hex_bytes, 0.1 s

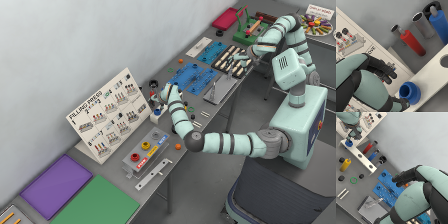R 323 837 1013, 0 100 0, -80 0 60, 81, tips 13 -10 103, 18 89 104, 3 90 105. L -60 1083 1003, 0 100 0, 81 0 -58, 39, tips 13 -14 105, 18 -65 105, 3 -65 105. Base. Camera 1181, 0 75 67, 100 0 0

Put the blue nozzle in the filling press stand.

8008008008008008000008008008008008008008008008008007FB856800800800B6E80081B8018007EB8018007E4801800800800
